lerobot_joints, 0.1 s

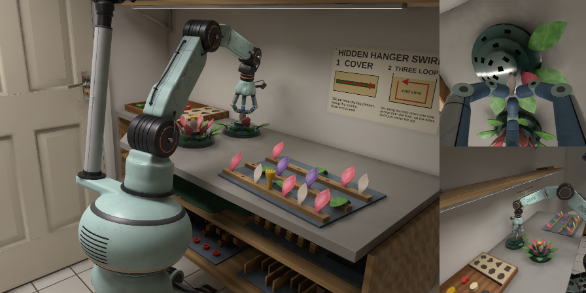R joints -4 24 75 8 64 146, 566 68 103, 8 14 -99, -82 -55 -15, 12, tips 0 -14 132, 12 7 132, -12 7 133. Torso joints 167. Base. Camera -830 -818 499, 77 55 -32, 59 -81 2
{"j1.pos": -3.6, "j2.pos": 24.2, "j3.pos": 75.3, "j4.pos": 7.8, "j5.pos": 64.4, "j6.pos": 146.2, "grip.pos": 8, "thumb_x.pos": 0.0, "thumb_y.pos": -14.2, "thumb_z.pos": 132.2, "index_x.pos": 11.7, "index_y.pos": 7.0, "index_z.pos": 132.2, "middle_x.pos": -12.0, "middle_y.pos": 7.0, "middle_z.pos": 132.5, "t1.pos": 167.5, "forward.pos": 0.0, "left.pos": 0.0, "turn_left.pos": 0.0}

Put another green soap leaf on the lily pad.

{"j1.pos": -3.1, "j2.pos": 23.3, "j3.pos": 74.6, "j4.pos": 7.8, "j5.pos": 66.1, "j6.pos": 145.9, "grip.pos": 8, "thumb_x.pos": 0.0, "thumb_y.pos": -13.8, "thumb_z.pos": 132.1, "index_x.pos": 11.2, "index_y.pos": 7.1, "index_z.pos": 132.2, "middle_x.pos": -11.6, "middle_y.pos": 6.6, "middle_z.pos": 132.6, "t1.pos": 167.4, "forward.pos": 0.0, "left.pos": 0.2, "turn_left.pos": 0.0}
